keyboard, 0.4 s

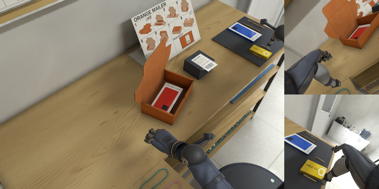R 693 878 1120, 2 95 32, 67 -25 70, 96, tips 15 -12 123, 24 105 124, 6 106 126, -10 40 66, -21 39 60. L 72 890 497, -15 97 20, 60 25 -76, 84, tips 15 3 124, 21 -96 125, 4 -96 125, -13 -97 122, -28 -96 107. Base. Camera 1855, 0 76 65, 100 0 0

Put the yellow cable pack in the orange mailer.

R> d1 f41 k10 x19 thumb 0 14 2 index 0 -13 1 middle 0 -10 0
